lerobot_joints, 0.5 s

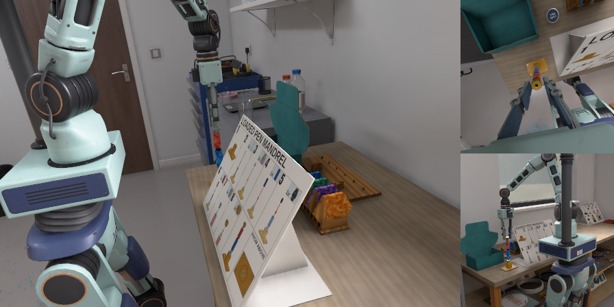R joints 25 25 60 122 -28 49 -126, 380 168 230, -1 0 -100, -4 -100 0, 32. Torso joints 442. Base. Camera 237 -737 501, 18 90 -39, 97 -23 -9
{"j1.pos": 25.4, "j2.pos": 24.6, "j3.pos": 59.7, "j4.pos": 121.8, "j5.pos": -28.0, "j6.pos": 49.0, "j7.pos": -126.5, "grip.pos": 23, "t1.pos": 442.2, "forward.pos": 0.0, "left.pos": 0.0, "turn_left.pos": 0.0}

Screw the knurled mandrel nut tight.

{"j1.pos": 27.0, "j2.pos": 26.0, "j3.pos": 62.0, "j4.pos": 121.6, "j5.pos": -30.0, "j6.pos": 49.8, "j7.pos": -135.2, "grip.pos": 23, "t1.pos": 442.2, "forward.pos": 0.0, "left.pos": 0.0, "turn_left.pos": 0.0}
